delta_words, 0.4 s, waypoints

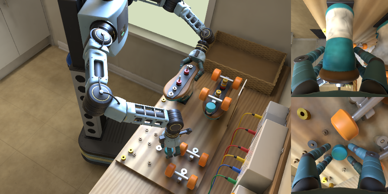R 130 1065 628, 0 100 0, 33 0 -95, 40, tips 19 -28 131, 19 28 131, -19 28 131, -19 -28 131. L 244 962 1004, -42 57 -70, 86 0 -51, 66, tips 19 41 131, 19 -41 131, -19 -42 131, -19 42 131. Base. Camera 1118, 2 75 66, 100 -2 0

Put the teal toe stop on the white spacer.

R down 1 tipaway 0 close 10t500505500i500495500m500495500r500505500 L tipaway 0 close 15t500471494i500544488m500544488r500456488 B500500500
